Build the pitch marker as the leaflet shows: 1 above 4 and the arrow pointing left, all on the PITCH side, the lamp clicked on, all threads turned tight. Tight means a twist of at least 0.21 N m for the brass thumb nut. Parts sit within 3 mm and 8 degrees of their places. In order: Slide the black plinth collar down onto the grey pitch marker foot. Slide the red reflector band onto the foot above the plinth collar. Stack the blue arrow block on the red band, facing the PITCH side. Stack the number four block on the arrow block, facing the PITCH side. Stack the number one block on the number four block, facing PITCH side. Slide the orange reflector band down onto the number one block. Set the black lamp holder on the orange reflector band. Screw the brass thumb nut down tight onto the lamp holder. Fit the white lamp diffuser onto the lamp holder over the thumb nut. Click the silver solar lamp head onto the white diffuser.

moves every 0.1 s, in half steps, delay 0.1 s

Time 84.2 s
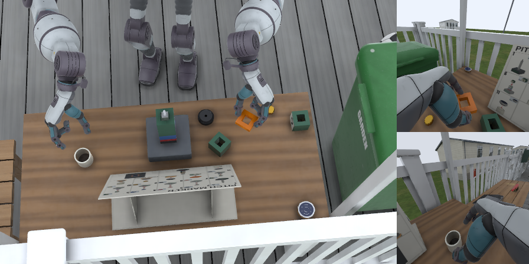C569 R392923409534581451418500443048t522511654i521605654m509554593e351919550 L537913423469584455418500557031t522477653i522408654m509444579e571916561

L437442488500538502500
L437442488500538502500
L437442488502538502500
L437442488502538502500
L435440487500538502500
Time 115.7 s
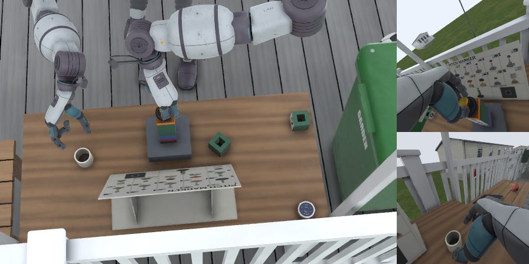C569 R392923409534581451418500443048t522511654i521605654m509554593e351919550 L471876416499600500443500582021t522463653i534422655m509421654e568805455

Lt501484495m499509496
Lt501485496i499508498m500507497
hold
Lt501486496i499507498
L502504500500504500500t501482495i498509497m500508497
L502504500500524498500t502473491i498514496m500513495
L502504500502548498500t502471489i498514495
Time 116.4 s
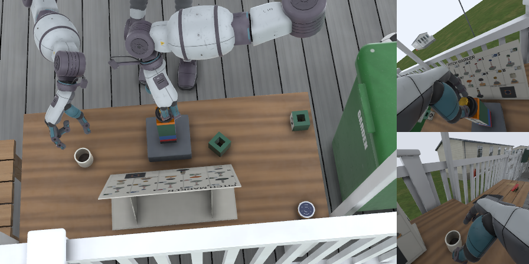C569 R392923409534581451418500443048t522511654i521605654m509554593e351919550 L471877416499600499444500583020t522463653i534422654m509422654e568806455

L502504500502574500500m499514494e570494546
L504504501502594502500t503471490
L504504501502598502500e592504571
L504504501502594502500
L504506499502586502500e559504554
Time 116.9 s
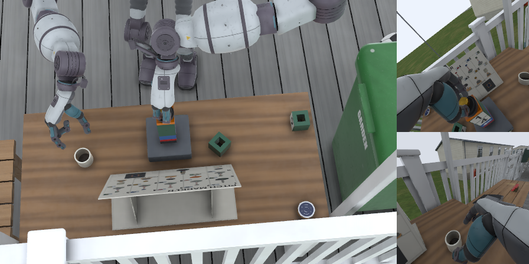C569 R392923409534580451418500443048t522511654i521605654m509554593e351919550 L471877416501600500510499600019t522462652i534423654m508422654e585805467

L504506499502578502500t502473491m500513495e544490543
L504506501502572502500
L504506501502568502500e517492520
L504504501502564502500
L502502498502562502500t502475491m500512495
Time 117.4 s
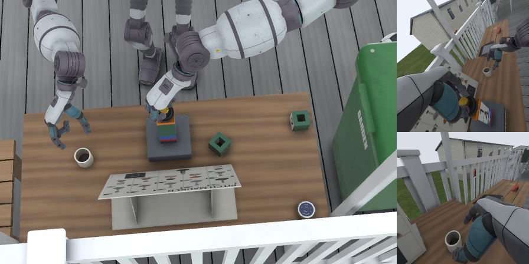C569 R392923409534581451418500443048t522511654i521605654m509554593e351919550 L471877416501600500573499568019t522462653i535422654m509422654e595803476

L502502498502562502500
L502502500502562500500e485500485
L502502500502562500500
L502502500502564500500
L502504500504572499500e463524462
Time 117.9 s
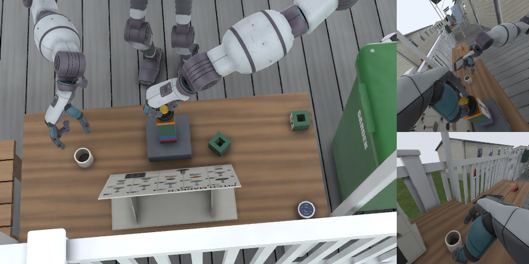C569 R392923409534581451418500443048t522511654i521605654m509554593e351919550 L471876416500600499599500517019t522462653i535422654m509422654e593804474

L502504500502582498500
L500504500502592498500e437522445
L500502500502598498500
L500502500503604496500e413510436
L500502502503606496500e404500436
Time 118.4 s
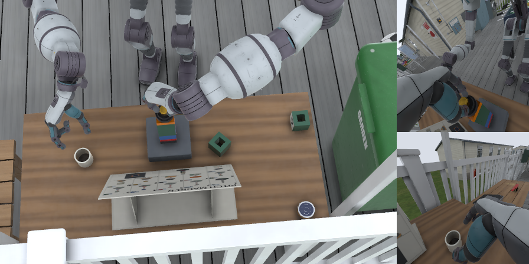C569 R392923409534581451418500443048t522511654i521605654m509554593e351919550 L471876415499600499581500442019t521462652i535423654m509421654e580811462

L500502502501606496500
L500502502501606496500e408496451
L500502502501606496500t504473491i497513496m499513495e412484458
L498502502501606496500e417442467
L500500502499594496500t502486496i498507498m500507498e427426476
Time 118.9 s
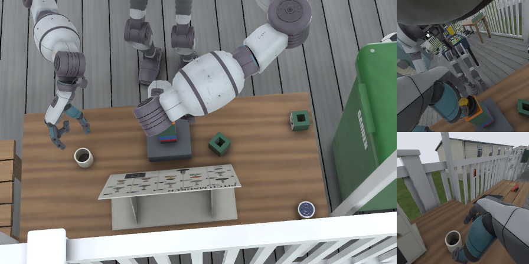C569 R392923409534581451418500443048t522511654i521605654m509554593e351919550 L471877415498600500487500401019t521462653i534423654m509422654e553807447

L500500502499574496500t499500500i500501500m501499500e445428487
L502500502499548496500t499500500i501500500e464446495
L502500500499522496500t498500500m500498500
Lt499499499i500499499
Lt499500499m500498500
